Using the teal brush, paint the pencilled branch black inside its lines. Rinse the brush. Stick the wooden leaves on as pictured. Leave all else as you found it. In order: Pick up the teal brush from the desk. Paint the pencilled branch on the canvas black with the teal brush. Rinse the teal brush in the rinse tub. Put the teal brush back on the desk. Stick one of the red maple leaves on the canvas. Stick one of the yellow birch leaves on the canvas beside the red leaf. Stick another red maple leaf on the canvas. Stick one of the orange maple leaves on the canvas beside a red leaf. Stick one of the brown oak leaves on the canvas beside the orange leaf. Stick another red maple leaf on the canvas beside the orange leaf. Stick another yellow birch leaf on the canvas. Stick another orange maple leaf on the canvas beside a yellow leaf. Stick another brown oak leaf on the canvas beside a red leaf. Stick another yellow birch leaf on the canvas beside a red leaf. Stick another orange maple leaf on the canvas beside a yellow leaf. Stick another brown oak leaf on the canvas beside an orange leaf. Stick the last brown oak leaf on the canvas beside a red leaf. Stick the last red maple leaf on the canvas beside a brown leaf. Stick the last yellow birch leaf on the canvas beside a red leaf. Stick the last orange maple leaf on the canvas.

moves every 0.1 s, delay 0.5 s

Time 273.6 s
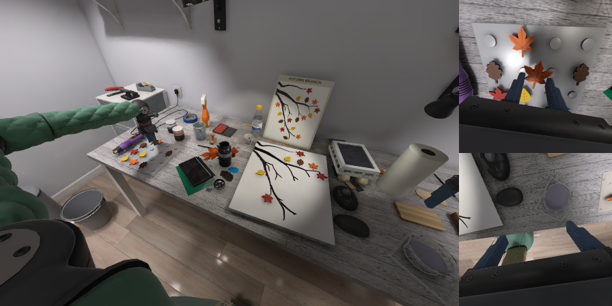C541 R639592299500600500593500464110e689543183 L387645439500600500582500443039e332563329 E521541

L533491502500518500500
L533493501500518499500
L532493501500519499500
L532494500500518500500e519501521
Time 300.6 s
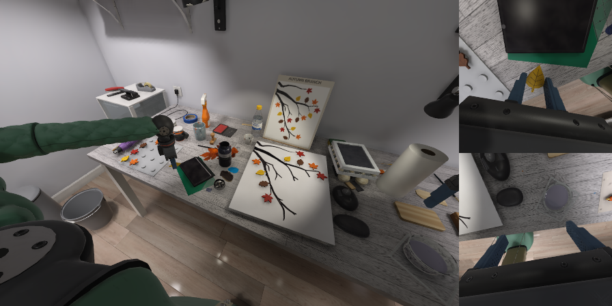C541 R639592299500600500593500464110e689543183 L436639387500600500535500406033e328564323 E521541

L552499494500516500500e543516539
L553498494500516499500
L552499493500516499500
L553499493500517500500
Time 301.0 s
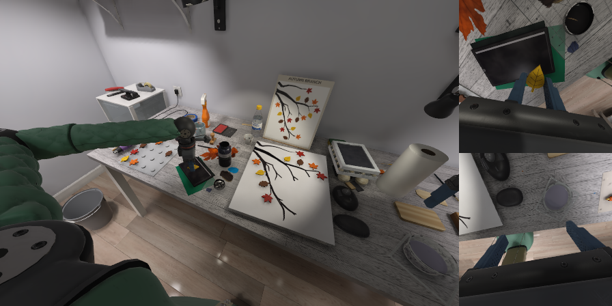C541 R639592299500600500593500464110e689543183 L459638382500600500511500401033e340573339 E521541

L552499494500516500500
L552499495500516499500e554509529
L551499494500516499500
L553500494501517500500
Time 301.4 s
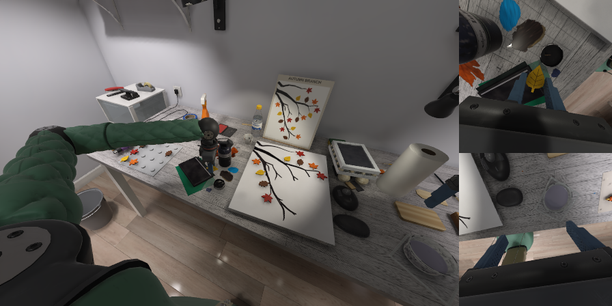C541 R639592299500600500593500464110e689543183 L482638380500600500486500401033e358580355 E521541

L552501495501516500500
L552501496500516499500
L551501497500516499500
L551502497500516499500
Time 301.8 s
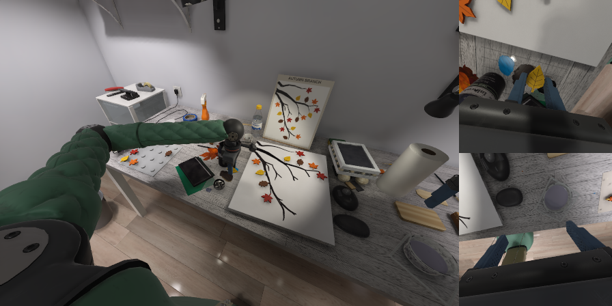C541 R639592299500600500593500464110e688543182 L502638377500600500465499406033e379586368 E521541

L551502497501516499500
L552503497501517500500e557500510
L552503497500516500500
L551504498500516499500
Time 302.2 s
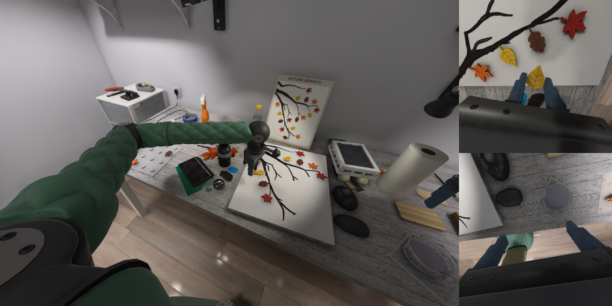C541 R639592299500600500593500464110e688543182 L526639375499600500443500418033e403590377 E521541

L551504498500516499500
L552505498500516499500
L552506499501516499500
L550506500501516499500
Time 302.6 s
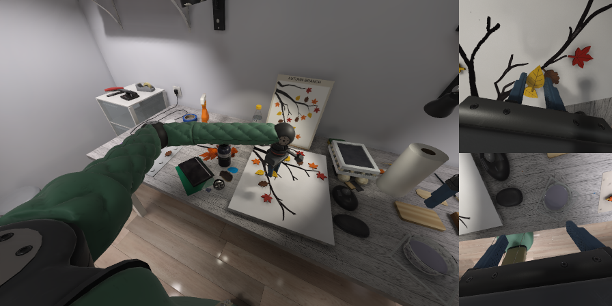C541 R638592298500600500593500464110e688543182 L552641374500600500422500438033e426591382 E521541

L547505500500515500500e552497493
L539504500500513500500e545496493
L527502500501509499500
L513501499
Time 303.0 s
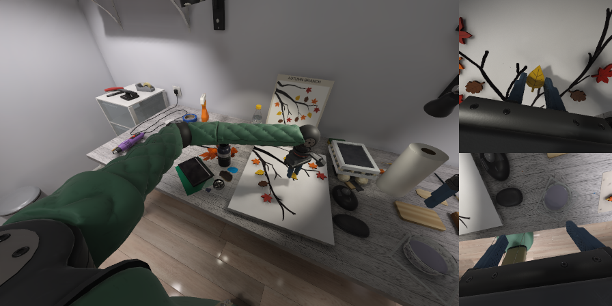C541 R638592298500600500593500464110e688543183 L575643373500600499409499459033e449591383 E521541

hold
hold
hold
hold
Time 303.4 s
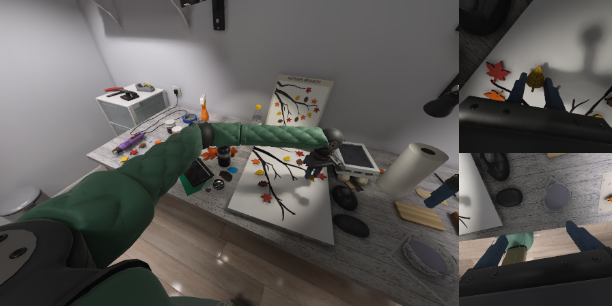C541 R638592298500600500593500464110e687543183 L595646373499600499402499480033e469590380 E521541

hold
L498499500
L497499500
hold
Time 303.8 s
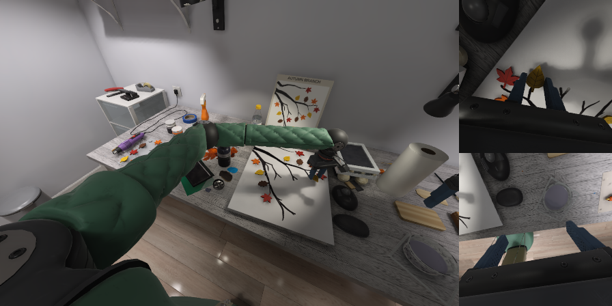C541 R638592298500600500593500464110e687543183 L599647373500600500401500484033e472590380 E521541

hold
hold
L498505499
L498511499500499500500
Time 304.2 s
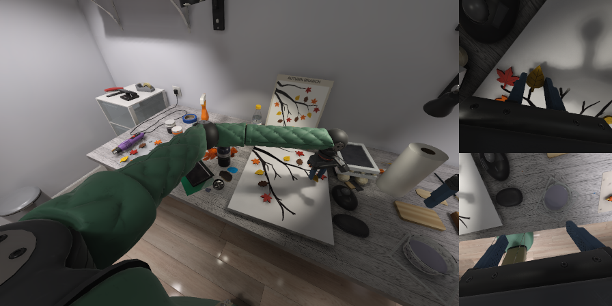C541 R638592298500600500593500464110e687543183 L599647373500600500401500484033e472590380 E521541

L498511499
L499508500
L499507500
L499505499
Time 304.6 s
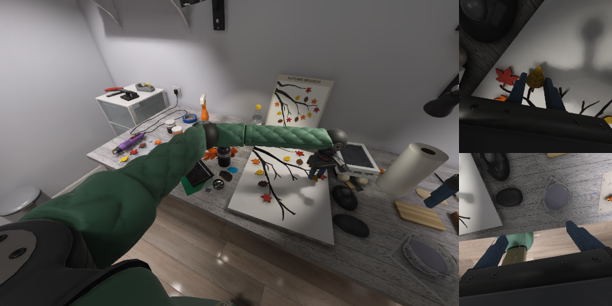C541 R638592298500600500593500464110e687543183 L599647373500600500401500484033e472590380 E521541

L499502499
hold
hold
hold
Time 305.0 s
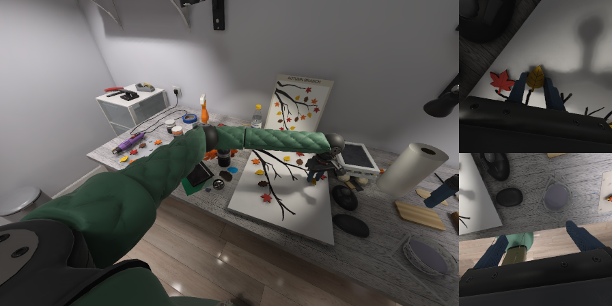C541 R638592298500600500593500464110e687543183 L598652373500600500401500483033e472593379 E521541

L499500499500500500510
hold
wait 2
L498496500
L498492500
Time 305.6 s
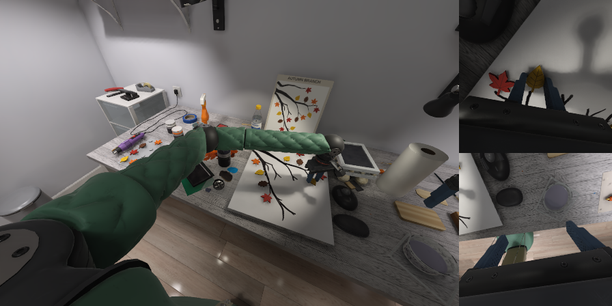C541 R638592299500600500593500464110e687543183 L599653373500600500401500483033e472593379 E521541

L498487500500499499508
L492478502500495499500
L484470505500490500500
L470470510500486500500
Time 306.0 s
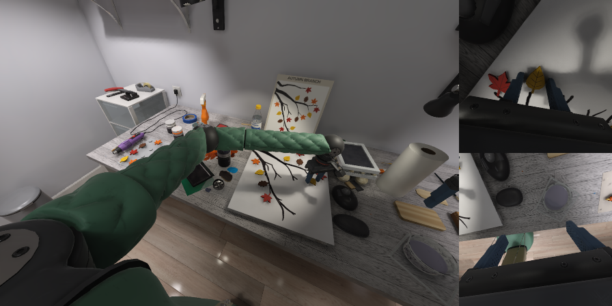C541 R638592299500600500593500464110e687543183 L599654373500600500401500483043e472593379 E521541

L458473514500485500500e466491508
L452474517500485500500e460489508
L452474516499484500500
L453474516499484500500
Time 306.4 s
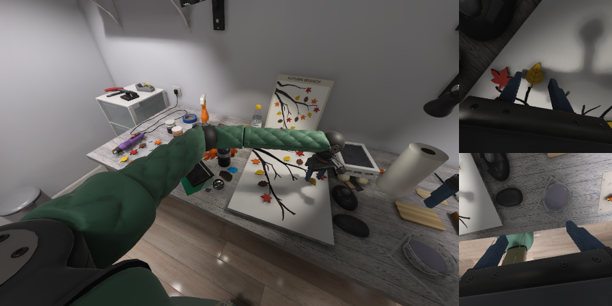C541 R638592298500600500593500464110e687543183 L597649373500600500402500480051e470591380 E521541

L453475516500485501500
L453478516500485501500
L451481517500484500500
L449483518500484500500e458493497
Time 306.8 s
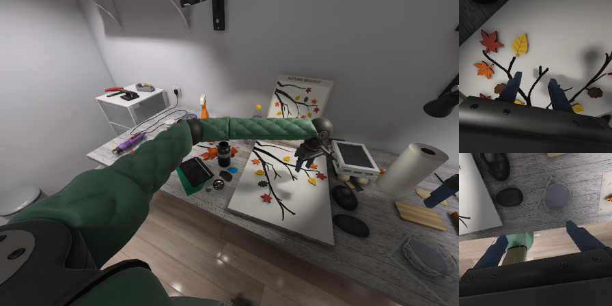C541 R638592298500600500593500464110e687543183 L584638378500600501408501462051e454587384 E521541

L449485518500483500500e458492496
L449487517500483500500e459494494
L448490518499483501500e459496492
L449491518499484500500e460496490
